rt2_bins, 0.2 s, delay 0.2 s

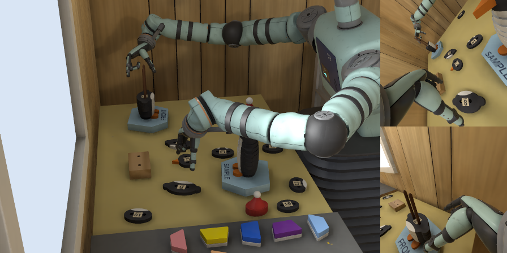R 678 -305 144, -21 72 -67, 96 28 0, 53, tips 13 -6 104, 13 84 105, 6 36 61. L 563 205 95, 16 6 -99, -33 95 0, 56, tips 13 7 104, 13 -86 105, 5 -37 62. Base. Camera 625 1424 805, -6 -89 -45, -100 8 -2

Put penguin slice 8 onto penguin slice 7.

0 127 122 128 128 128 128 85 128 128 128 128 128 128 128 128 128 130 128 109 130 119 112 81 128 128 128 128 128 128 128 128 128 128 128 128
